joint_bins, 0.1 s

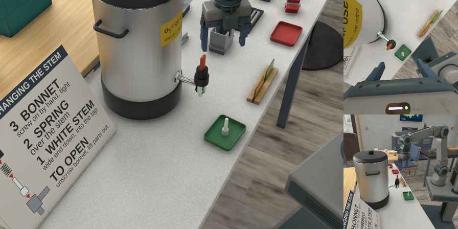R joints -16 9 13 96 -2 75 58, 454 206 299, 0 -1 -100, -48 -88 1, 90. Torso joints 417. Camera -207 962 1105, 51 -45 -73, -66 -76 1

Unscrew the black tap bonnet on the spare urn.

125 132 128 125 127 128 138 209 128
